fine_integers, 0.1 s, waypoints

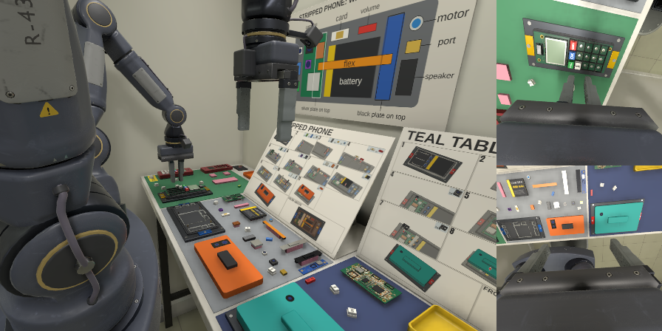R 339 -165 295, 0 0 -100, 0 -100 0, 110. L 320 345 53, 0 4 -100, -100 -8 0, 18. Base. Camera 114 -512 348, 48 83 -28, 87 -50 3
33862,-16548,29500,-31414,0,31,11000,31966,34454,5258,-22848,21181,448,1755,0,0,0

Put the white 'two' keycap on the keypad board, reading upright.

33842,-16547,29442,-31414,0,17,11000,29731,42640,5258,-24853,17006,2616,1755,4,1,-5
